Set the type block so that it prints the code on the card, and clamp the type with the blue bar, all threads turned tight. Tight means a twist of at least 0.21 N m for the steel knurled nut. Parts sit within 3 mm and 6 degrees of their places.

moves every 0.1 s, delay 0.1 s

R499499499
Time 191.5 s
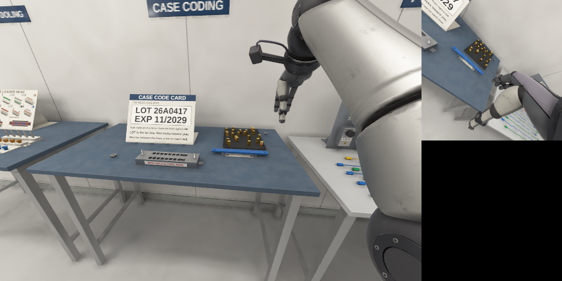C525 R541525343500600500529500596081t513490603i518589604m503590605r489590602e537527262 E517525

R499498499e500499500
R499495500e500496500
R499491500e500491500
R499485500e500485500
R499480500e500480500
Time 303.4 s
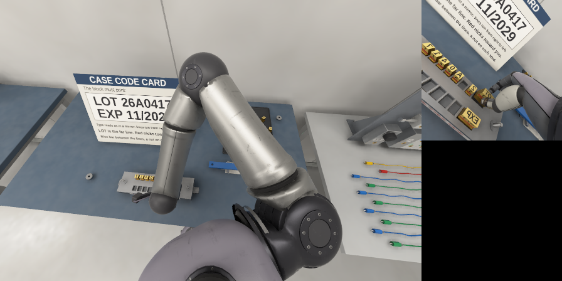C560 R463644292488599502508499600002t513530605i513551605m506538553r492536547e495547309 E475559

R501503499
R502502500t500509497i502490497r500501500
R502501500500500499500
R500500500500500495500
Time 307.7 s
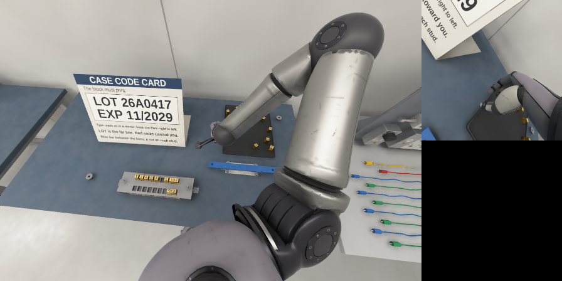C560 R508638341501600501480499598011t512523605i512556605m506536562r492534555e553533309 E475559

R543501545500485500500e546511484
R544502545500484500500e544517485
R544503545500483500500e536519489
R543504545500482500500e521516495
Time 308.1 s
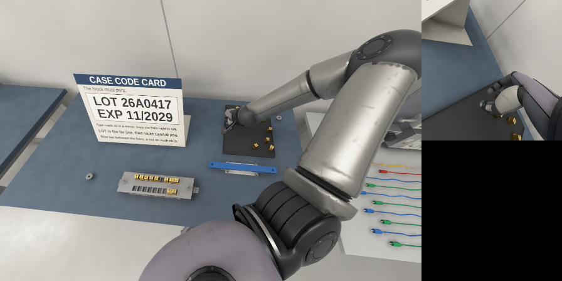C560 R522639356500600500463500593011t512523605i512556605m506536562r492534555e567537304 E475559

R541505544500481500500e506512503
R539506542500481500500
R535505538501482500500
R530507532501484500500e482513519
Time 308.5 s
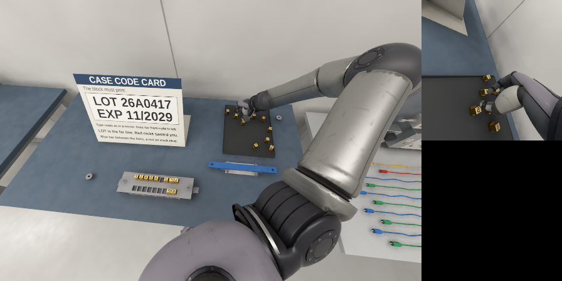C560 R538641372500600500441500581011t512523605i512556605m506536562r492534555e566541307 E475559

R522509524500488500500e484515517
R515510517500491500500e489517514
R508509509e495514508
R503507503e500510504
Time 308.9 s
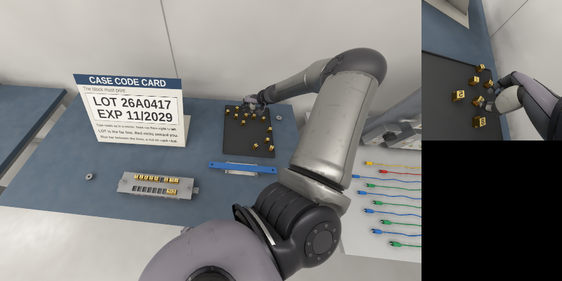C560 R543645378500600500433500574011t512523605i512556605m506536562r492534555e562546312 E475559

Re501505502
R500501499
hold
hold
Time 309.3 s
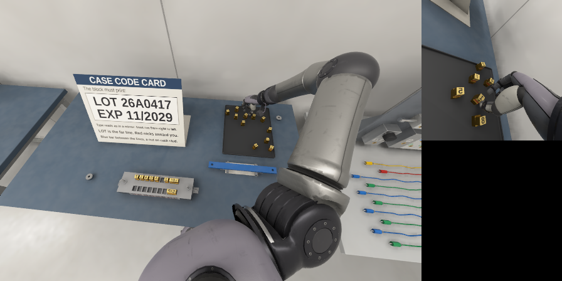C560 R543646378500600500433500574011t512523605i512556605m506536562r492534555e562548312 E475559

hold
R499499499
hold
R498499499
hold
R498499499
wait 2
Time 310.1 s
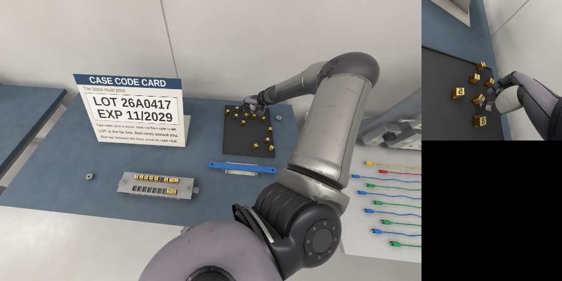C560 R543646378500600500433500574011t512523605i512556605m506536562r492534555e562548312 E475559

hold
R499503498
R498507498
R499510498
R499510499
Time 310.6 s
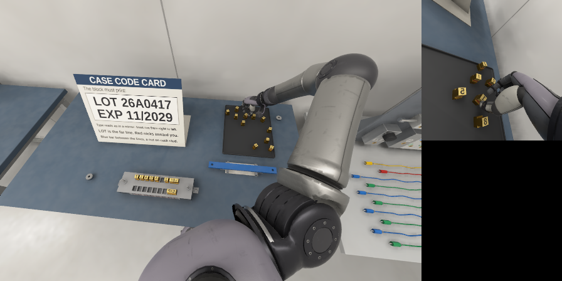C560 R542648378500600500433500574011t512523605i512556605m506536562r492534555e562549313 E475559

R499508499
R499506499t500505500i500495500
R499504499
R500502499t500505500i501494500
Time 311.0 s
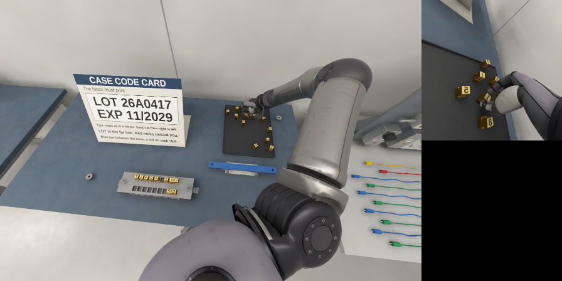C560 R542651378500600500433500574005t512526605i513552606m506536562r492534555e563552313 E475559

R499501499t500505500i501494500
R499501499t500501500i501494500
R499500499t500504499i500497499
R500498499t501508497i501494497m500500498r500500498
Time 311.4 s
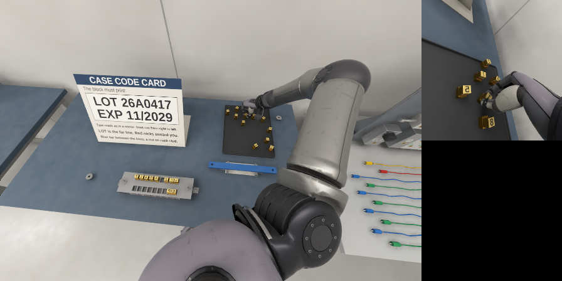C560 R542652378500600500433500574003t512527605i513549606m506536562r492534555e563552314 E475559

R500491499m500500497
R498483499500501500500t501509498i501492498r500500497
R493475493500503500500m500500497
R486471486500506500500m500500497r500500498
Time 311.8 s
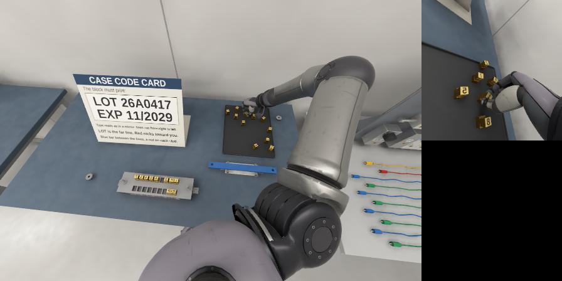C560 R541646377500600500435500576002t513529605i513550606m506536558r492534552e562548312 E475559

R475474473500512500500
R466480463500516500500m500500498r500500498
R459487454500518500500e536497473
R456490451500518500500
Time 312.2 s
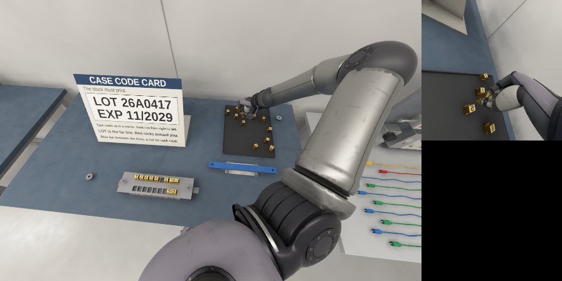C560 R531640366500600500448500585002t513529605i513550606m506536556r492534551e570540304 E475559

R454491452500518500500m500501499r500501498
R454491453500518500500
R455492453500517499500e502514506
R455494452500516500500e485505516
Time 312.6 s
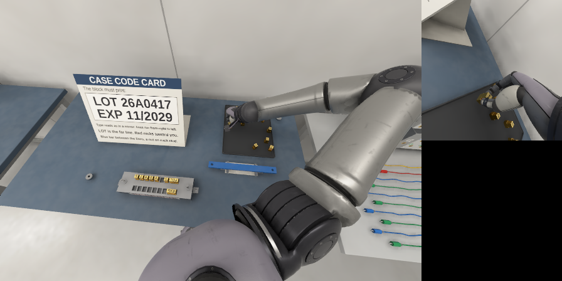C560 R515637349500600500468500595003t513529605i513550606m506537555r492535549e577548301 E475559

R455495452500514500500
R455496452500514500500
R455496452500513500500
R455497452500512500500
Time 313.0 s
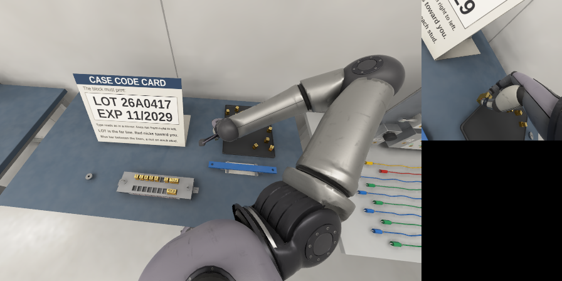C560 R498635330500600501487499599003t513529605i513550606m506537555r492535549e564546311 E475559

R454498452500511500500
R454498451500510500500
R454499451500509500500
R455499451499508500500
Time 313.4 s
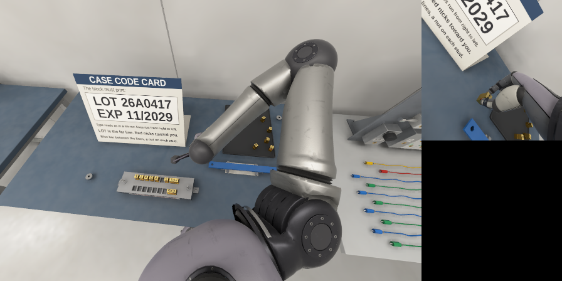C560 R484634315500600501498499600003t513529605i513550606m506537555r492535549e537545319 E475559

R455499451499507500500
R455500451500506501500e429515495
R456501452500505501500e434517490
R457502454500504500500e439518485
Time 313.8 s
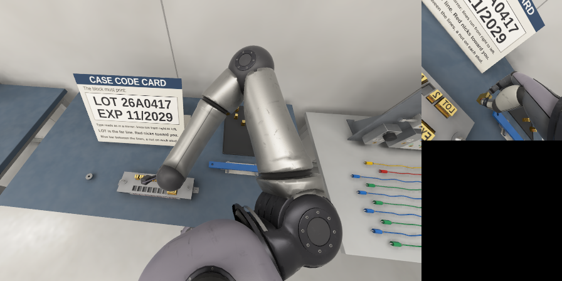C560 R468635299500600501506499600003t513529605i513550606m506537555r492535549e512550318 E475559

R462502459500503500500e447516482
R467503464500502500500e456515482
R475504472
R481506479
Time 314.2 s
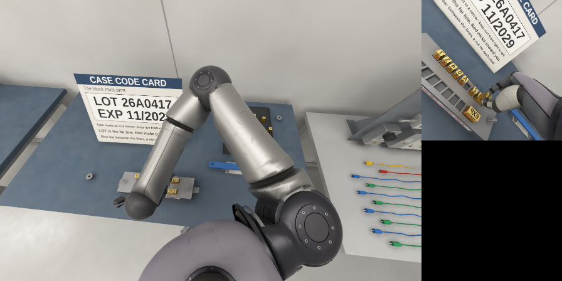C560 R455637285500600501509499600003t513529605i513550606m506537555r492535549e495556312 E475559

R489507488
R495507494
R499507498
R500505500
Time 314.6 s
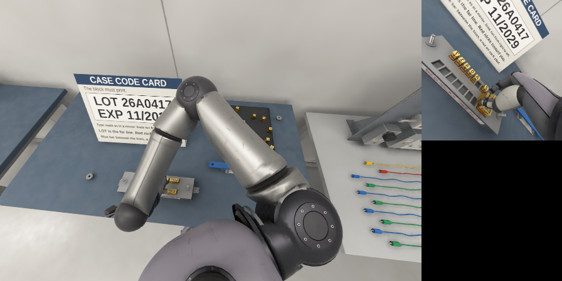C560 R453639282500600501509499600003t513529605i513550606m506537555r492535549e491558309 E475559

R500503500
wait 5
R501500500
hold
hold
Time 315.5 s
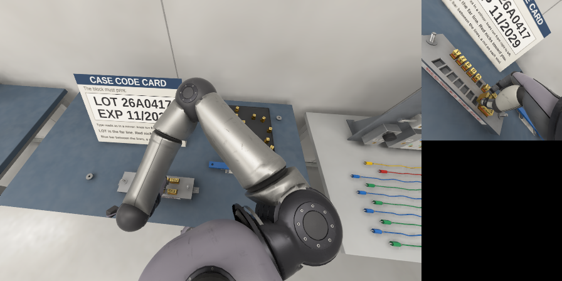C560 R453640283500600501509499600003t513529605i513550606m506537555r492535549e490559309 E475559

hold
R501503500501501500500
R502506500502501500500
R502508500502501500500
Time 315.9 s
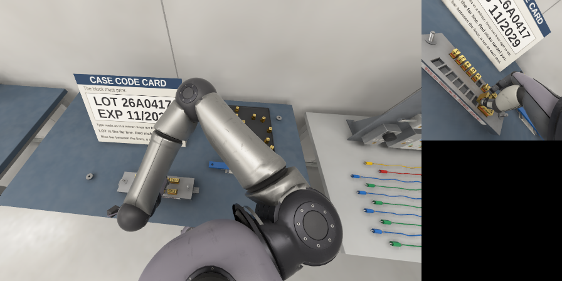C560 R454641283500600502510498599003t513529605i513550606m506537555r492535549e490559309 E475559

R501508499
R500507499
R500507499
R500507500
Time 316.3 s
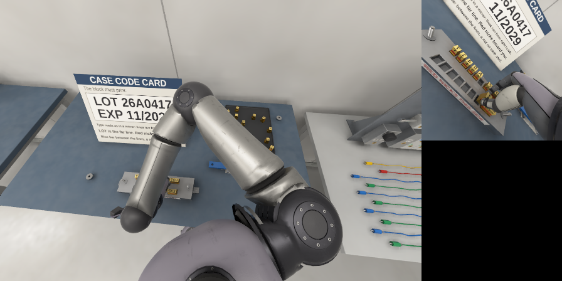C560 R454644283500600503510497599003t513529605i513550606m506537555r492535549e489561308 E475559

R500508499
R500508499
R500509500e498509499
hold
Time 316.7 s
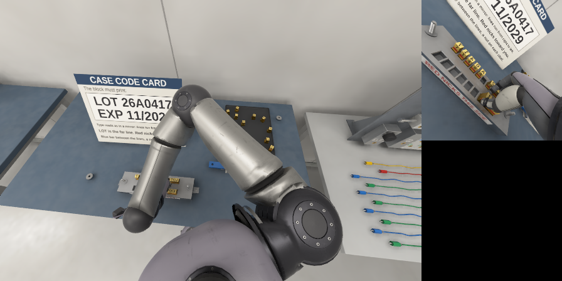C560 R454647283500600503510497599003t513528605i513549606m506537555r492535549e488562308 E475559

R500503500
hold
hold
Rt500506498i501493498
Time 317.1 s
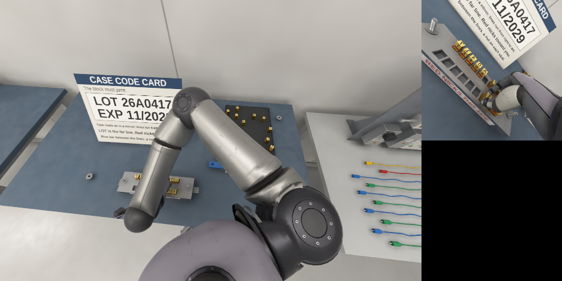C560 R454647283500600503510497599003t513528605i513549606m506537555r492535549e488563308 E475559

Rt500502499i500498499
R500499500t500499500i500501500
Rt500498500i500502500
R500499499t500497500i499503500
Rt500496500i499504500
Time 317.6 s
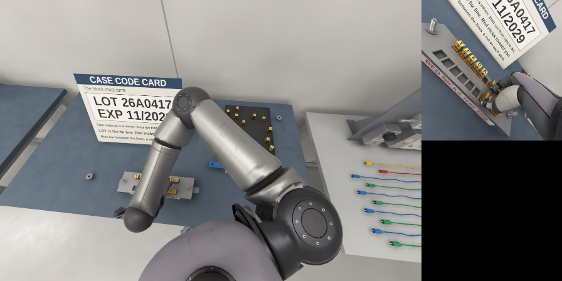C560 R454647283500600503510497599007t512525605i513552606m506537555r492535549e488563308 E475559

Rt500495500i499506500m500499503r500499503
Rt500498500i500504500r500499505
Ri500502499
Rm499500502r500500504
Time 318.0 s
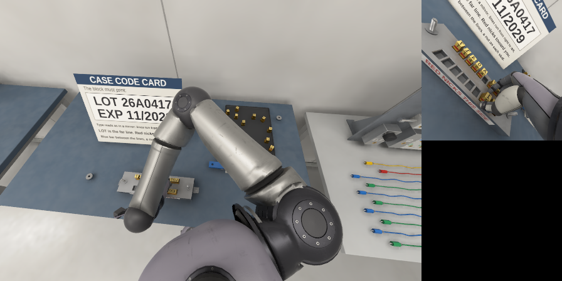C560 R454647283500600503510497599012t512522605i513556606m506536558r492534553e488563308 E475559

hold
Rm500500502
Rm500500502
R500499500
R500497500m500500502
R500490500i500499500m500500502
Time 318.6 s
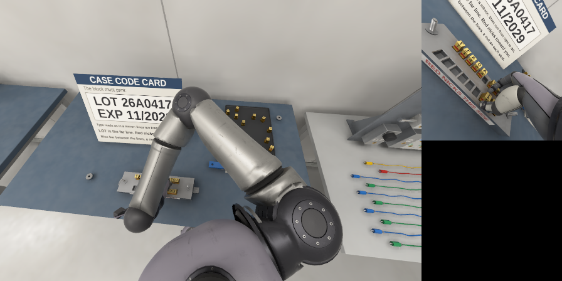C560 R454647283500600503510497599011t512523605i513556605m505536561r492534555e488563308 E475559

R502483501
R510480511500499500500
R519481524500498500500e530481516
R530486537500497500500e544479522
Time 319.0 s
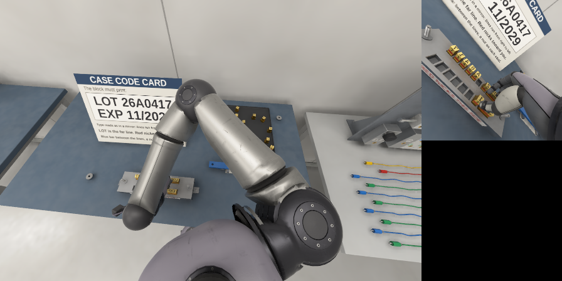C560 R457641287500600503509497600011t512523605i513556605m505536562r492534555e494557311 E475559

R537490545500495500500e555478523
R541493549500492500500e564477521
R542495550500490500500e569478516
R542496550500488500500e574480510
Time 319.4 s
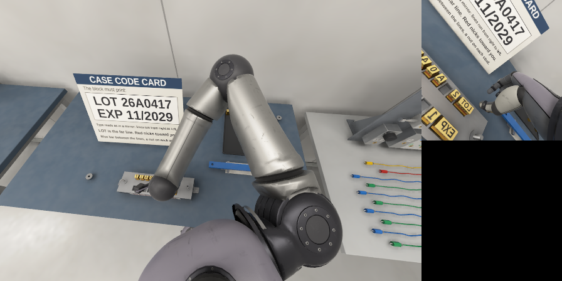C560 R470638303500600502501498600011t512523605i513556605m505536562r492534555e515550318 E475559

R542497549500487499500
R541497549500485499500
R541498550500483500500
R541499550500480500500
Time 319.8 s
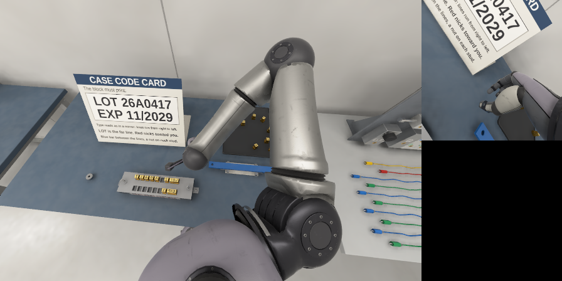C560 R485637321500600502483498598011t512523605i513556605m505536562r492534555e542544318 E475559

R542500549500478500500
R542500549500476500500
R541501549500475500500
R541502550500473499500e532496478
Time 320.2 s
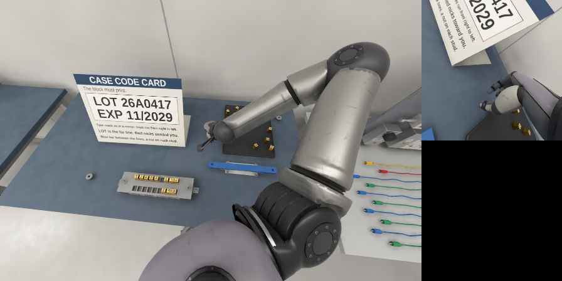C560 R500638339499600501456499590011t512523605i513556605m505536562r492534555e565543309 E475559

R541503550500470499500e514493487
R541503551500468500500
R540503551500467500500e470487511
R539503549500466500500e457495521
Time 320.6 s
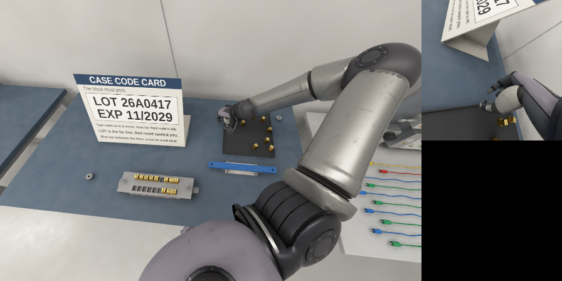C560 R515640358500600500426500567011t512523605i513556605m505536562r492534555e564539307 E475559

R536504546500466500500e456510527
R531505540500469500500e465524527
R526507533500473500500e473533524
R519509523500479500500e480533518
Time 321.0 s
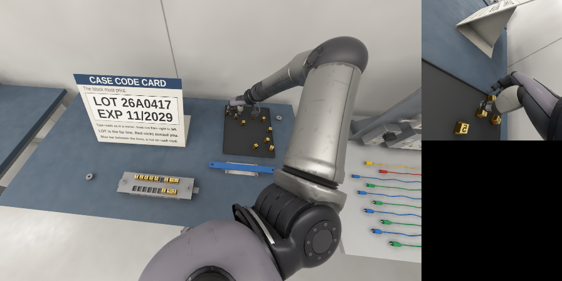C560 R528642374500600500405500530011t512523605i513556605m505536562r492534555e551545316 E475559

R513510515500485500500
R506509508
R502507503
hold
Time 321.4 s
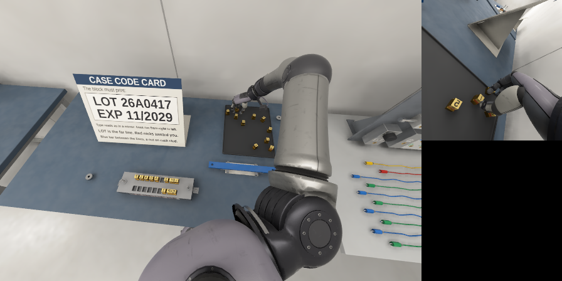C560 R531645377500600499402500521011t512523605i513556605m505536562r492534555e548554320 E475559

R500501499501500500500
R499499499
R499499499
hold
hold
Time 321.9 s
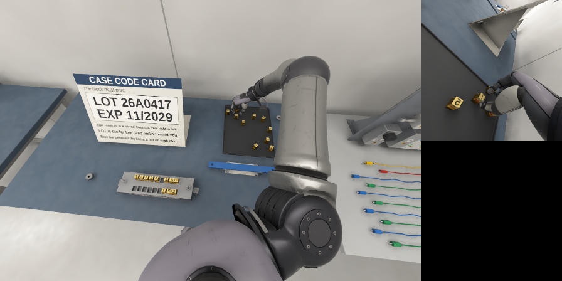C560 R531646377500600500402500521011t512523605i513556605m505536562r492534555e548554320 E475559

hold
hold
R499498498
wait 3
R498503498
R497508498500499499500
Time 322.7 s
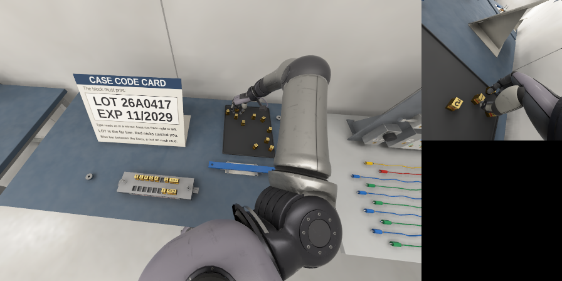C560 R531646377500600500402500521011t512523605i513556605m505536562r492534555e548554320 E475559

R497510498
R498510499
R499508499
R499507499t500506499i500497500
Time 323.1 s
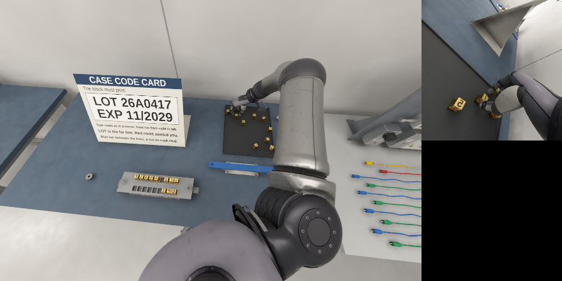C560 R530649377500600500402500520011t512523605i513556605m505536562r492534555e547556320 E475559

Ri500496500
R500502499t500506500i500496500
R500501499t500504500i500495500
Rt500504500i500495500
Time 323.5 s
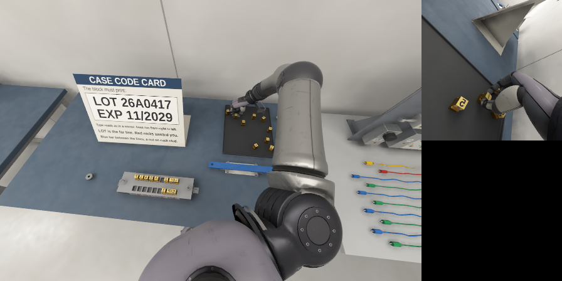C560 R530651377500600500402500520004t512528605i513552605m505536562r492534555e547558321 E475559

Rt500501500i500498500
R499498499t501505498i501496498m500500499
R499491499t501508498i501495498m500500497r500500497
R498483498500501500500t501509497i501494498
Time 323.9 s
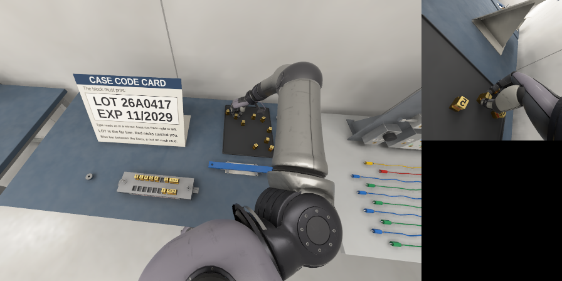C560 R530651377500600500402500520003t513528605i513550605m505536562r492534555e547557321 E475559

R494475493500503500500m500500497
R488472486500506500500t500507498i501493498m500500497r500500498
R477474475500511500500r500500498e505458484
R467479464500515500500
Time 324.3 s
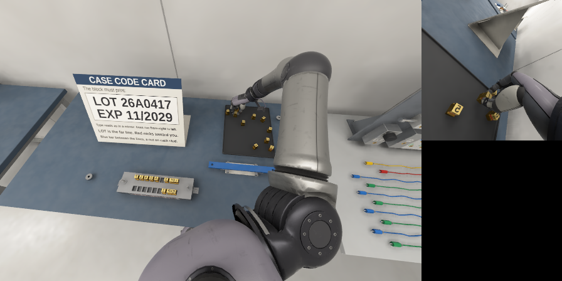C560 R527643374500600500403500525002t513530604i513551605m505537558r492534552e547546317 E475559

R460485456500519500500t501507498m500500498r500501498
R457488453500520500500
R456491451499521500500
R456494450499520500500
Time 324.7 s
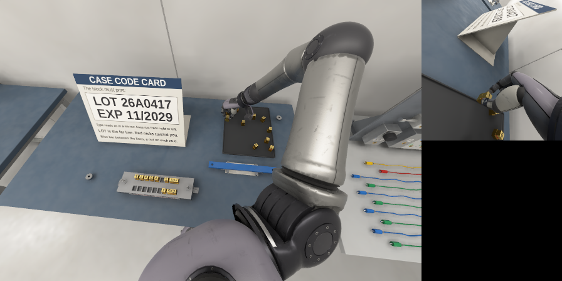C560 R513638360500600501411500546002t512529604i513551605m506537556r492535549e552534310 E475559

R456495449498520500500e565536487
R457494450499520500500e554550494
R458493454500521499500
R457493456501521500500
